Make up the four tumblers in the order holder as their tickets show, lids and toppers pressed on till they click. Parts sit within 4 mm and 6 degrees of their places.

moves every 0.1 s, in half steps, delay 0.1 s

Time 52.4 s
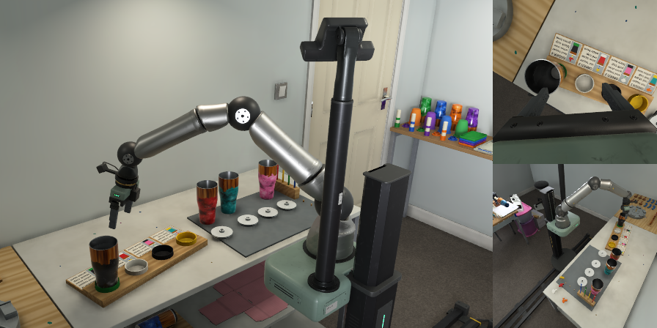C522 R406688596478598505523500597099e503594591

R553496589502508500500
R553496589502508500500
R555496589500508502500
R555494591500508502500
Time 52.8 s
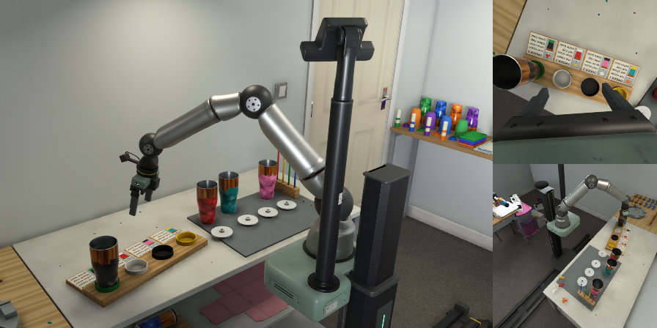C522 R417687613478597507528499596099e510590596

R553496589500508500500
R552496587500508500500
R555496589500508502503
R555494591500508502500
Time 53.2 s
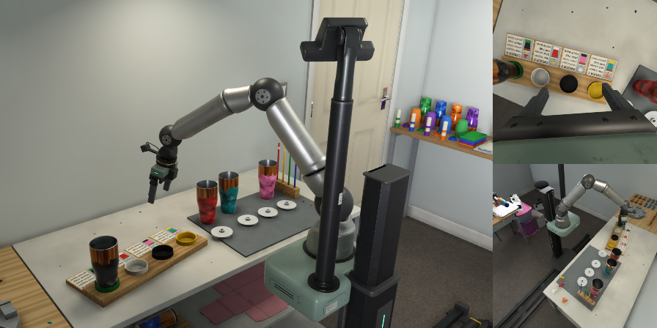C522 R429686633477597508534500594099e518586604

R555496589502506500500
R553496589502506500500
R553494589500508502500
R555494591500508502500
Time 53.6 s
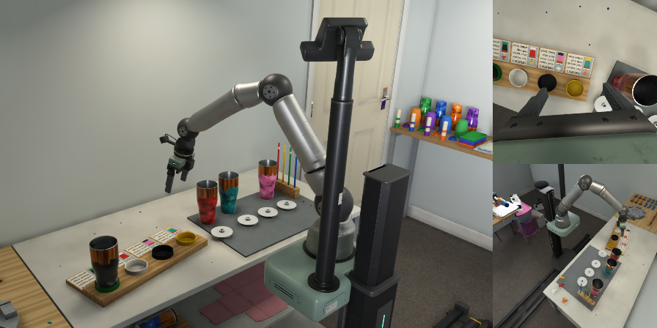C522 R441685653477597510539499592102e525585610

R555496589500508502500
R553498589500510502500
R553502589502510502500
R552514587502508500500
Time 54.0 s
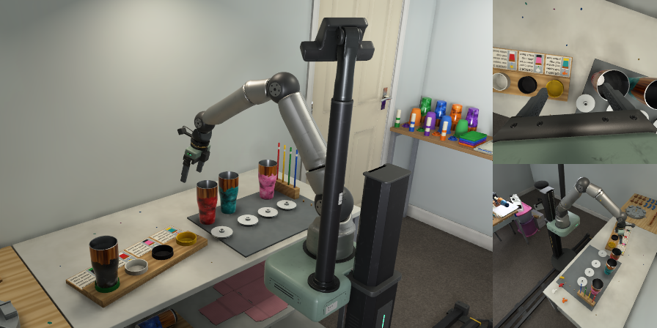C522 R454684676476596512546500589102e532585620

R549524580500506500500
R534534556
R518536529500502502500
R506522511
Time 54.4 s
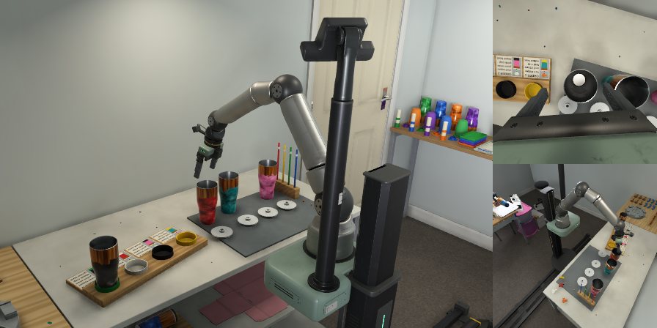C522 R464690690476596513549500587102e533590627

hold
hold
hold
R500522500
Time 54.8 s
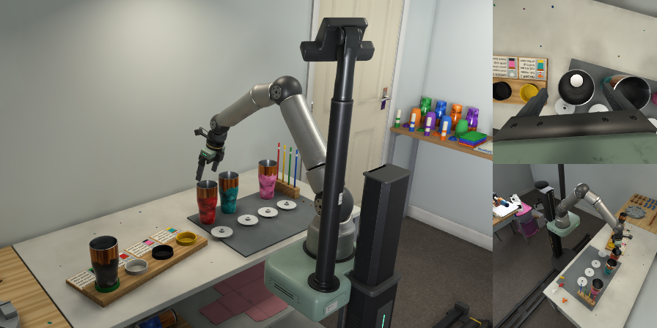C522 R464692691476596514549500587102e533590628

R502544500
R502552502
R500550500
R500546500
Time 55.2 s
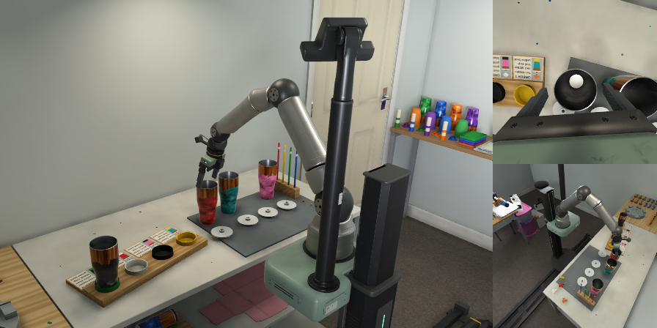C522 R464702691476596514549500587102e531594631

R500538500
R500520500
hold
R500500500
